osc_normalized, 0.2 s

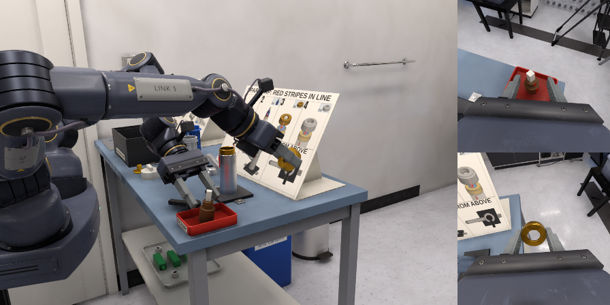R 616 -297 158, 75 13 -65, 17 -99 0, 49. L 442 -228 63, 36 -67 -64, -88 -48 0, 55. Base. Camera 320 -995 377, 23 94 -26, 97 -24 -4

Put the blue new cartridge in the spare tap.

[0.000, 0.000, 0.000, 0.000, 0.000, 0.000, 0.28, -0.054, 0.094, 0.087, 0.000, 0.000, 0.000, -0.01, 0.000, 0.000, 0.000]
